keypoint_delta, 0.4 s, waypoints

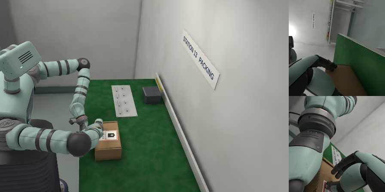R -148 1022 1032, 4 93 37, 8 -38 92, 17, tips 14 24 105, 18 53 105, 4 53 105. L -178 1065 972, 59 80 -12, -10 22 97, 81, tips 13 10 103, 18 -88 105, 4 -89 105. Base. Camera 1123, 6 59 80, 99 -11 0

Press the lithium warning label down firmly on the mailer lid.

R544490485497502498497499506t499500500i500500500m500499500 L501500500499500501499501501t500500501i500499500m499500499 B500500500
